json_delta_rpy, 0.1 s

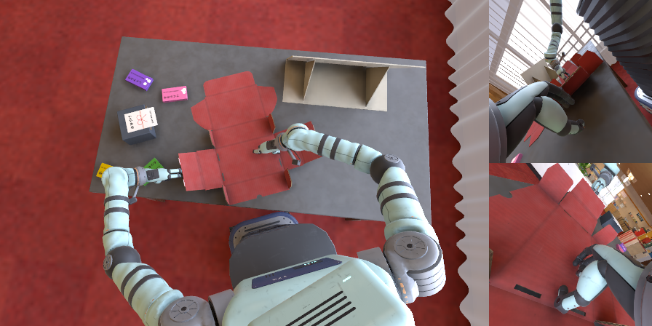R 447 -73 780, 0 -1 -100, 27 96 -1, 28, tips 13 11 90, 13 67 91, 5 37 62. L 441 292 828, -1 -34 -94, 1 94 -34, 36, tips 13 -19 104, 17 -66 105, 4 -69 105. Base. Camera 199 66 1886, 21 -4 -98, -27 -96 -2

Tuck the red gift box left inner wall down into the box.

{"left": {"position": {"x": 0.1, "y": -5.4, "z": 6.2}, "grip": 0.34}}
